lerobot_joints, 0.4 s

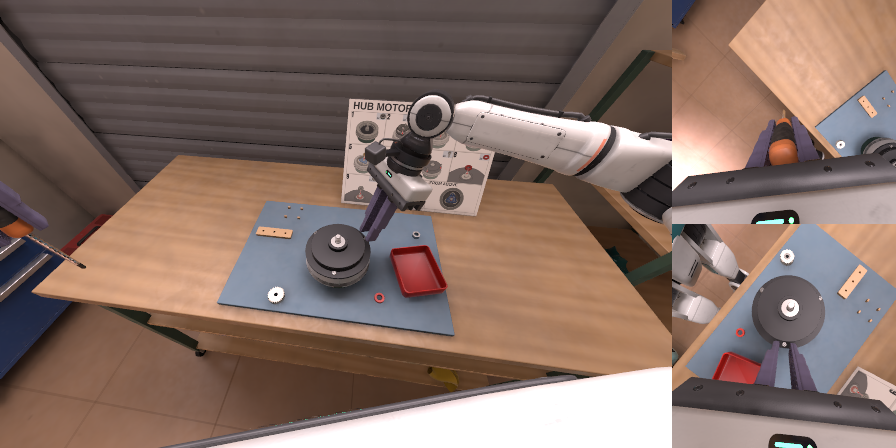R joints 85 44 -84 100 100 -82 -49, 454 -131 116, -7 28 -96, 97 24 0, 19. L joints 113 71 -88 100 102 -111 71, 409 401 271, 0 0 -100, 64 -77 0, 29. Torso joints 384. Base. Head -8 49. Camera 147 -11 510, 65 -9 -75, -14 -99 0
{"right_j1.pos": 85.1, "right_j2.pos": 43.6, "right_j3.pos": -84.4, "right_j4.pos": 99.5, "right_j5.pos": 99.7, "right_j6.pos": -81.6, "right_j7.pos": -49.0, "right_grip.pos": 15, "left_j1.pos": 112.9, "left_j2.pos": 70.8, "left_j3.pos": -88.3, "left_j4.pos": 99.6, "left_j5.pos": 101.8, "left_j6.pos": -111.4, "left_j7.pos": 70.9, "left_grip.pos": 22, "t1.pos": 383.7, "forward.pos": 0.0, "left.pos": 0.0, "turn_left.pos": 0.0, "pan.pos": -8.2, "tilt.pos": 49.0}

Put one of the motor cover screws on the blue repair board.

{"right_j1.pos": 83.7, "right_j2.pos": 43.6, "right_j3.pos": -84.9, "right_j4.pos": 99.4, "right_j5.pos": 98.5, "right_j6.pos": -80.2, "right_j7.pos": -49.4, "right_grip.pos": 15, "left_j1.pos": 112.9, "left_j2.pos": 70.8, "left_j3.pos": -88.3, "left_j4.pos": 99.6, "left_j5.pos": 101.8, "left_j6.pos": -111.5, "left_j7.pos": 70.9, "left_grip.pos": 0, "t1.pos": 383.8, "forward.pos": -0.1, "left.pos": 0.0, "turn_left.pos": 0.0, "pan.pos": -8.2, "tilt.pos": 49.0}
